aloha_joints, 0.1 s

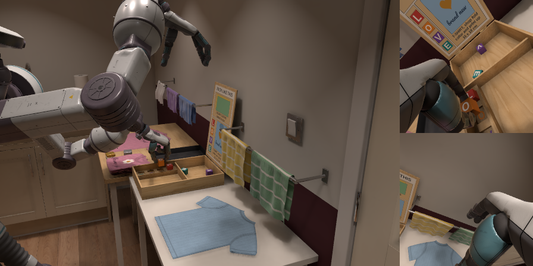R joints 120 20 -53 94 61 -114 58, 726 5 1417, 1 0 -100, 100 0 1, 119, tips 21 -14 152, 30 130 154, 6 130 155. L joints 30 37 -1 123 17 -92 25, 623 407 890, -2 16 -99, -97 -22 -1, 12, tips 22 -36 153, 23 -81 155, 9 -56 78. Torso joints 477. Base. Camera 626 -1180 1543, 12 94 -31, 99 -13 -1
[0.522, 0.643, -0.020, 2.140, 0.292, -1.612, 0.431, 0.10, 0.022, -0.036, 0.153, 0.023, -0.081, 0.155, 0.009, -0.056, 0.078, 2.099, 0.349, -0.930, 1.635, 1.057, -1.991, 1.013, 1.00, 0.021, -0.014, 0.152, 0.030, 0.130, 0.154, 0.006, 0.130, 0.155, 0.477, 0.000, 0.000, 0.000]

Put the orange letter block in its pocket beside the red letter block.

[0.488, 0.639, -0.012, 2.125, 0.289, -1.573, 0.429, 0.00, 0.023, -0.048, 0.150, 0.025, -0.070, 0.152, 0.009, -0.056, 0.078, 2.099, 0.349, -0.931, 1.634, 1.057, -1.990, 1.012, 1.00, 0.021, -0.014, 0.152, 0.030, 0.130, 0.154, 0.006, 0.130, 0.155, 0.477, 0.000, 0.000, 0.000]
